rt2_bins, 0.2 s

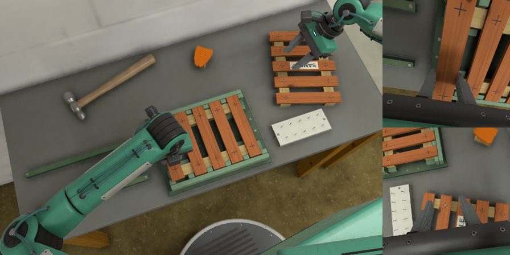R 551 -373 152, 7 49 -87, 99 -14 0, 48. L 462 58 75, -1 0 -100, -14 -99 0, 35. Base. Camera 198 132 1060, 30 -16 -94, -45 -89 0

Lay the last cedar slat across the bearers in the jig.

0 128 128 128 128 128 128 143 127 122 117 128 128 128 197 128 128 128
